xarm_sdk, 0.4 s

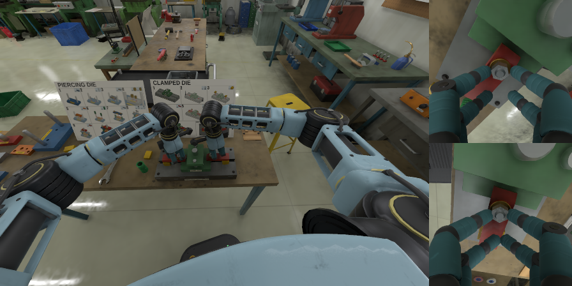R 461 -129 103, 0 -8 -100, 100 3 0, 15, tips 18 -16 130, 19 15 130, -19 7 128, -19 -8 128. L 490 46 103, -3 8 -100, -94 -35 0, 22, tips 19 20 131, 19 -19 131, -19 -18 130, -19 18 131. Base. Camera 127 -22 623, 59 -17 -79, -28 -96 0
right.set_servo_cartesian([461.3, -129.3, 103.1, 179.9, 4.4, 91.6])
right.set_gripper_position(112)
right.move_thumb(18.1, -16.0, 130.2)
right.move_index(18.6, 14.9, 130.1)
right.move_middle(-18.6, 7.0, 127.9)
right.move_ring(-18.6, -7.8, 128.0)
left.set_servo_cartesian([489.6, 45.5, 102.7, 179.9, 4.7, -69.5])
left.set_gripper_position(170)
left.move_thumb(18.8, 19.5, 131.0)
left.move_index(18.6, -19.0, 130.7)
left.move_middle(-18.6, -18.3, 130.5)
left.move_ring(-18.6, 18.0, 130.6)
base.move(0.0, 0.0, 0.0)

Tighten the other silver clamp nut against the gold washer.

right.set_servo_cartesian([443.6, -118.8, 102.9, 180.4, 4.6, 28.9])
right.set_gripper_position(0)
right.move_thumb(18.1, -11.8, 128.9)
right.move_index(18.6, 8.8, 128.5)
right.move_middle(-18.6, 4.1, 127.4)
right.move_ring(-18.6, -5.4, 127.4)
left.set_servo_cartesian([481.0, 39.8, 102.7, 179.8, 4.7, -39.3])
left.set_gripper_position(6)
left.move_thumb(18.6, 9.0, 128.4)
left.move_index(18.6, -5.4, 126.8)
left.move_middle(-18.6, -5.2, 126.9)
left.move_ring(-18.6, 4.8, 126.9)
base.move(0.0, -0.1, 0.0)
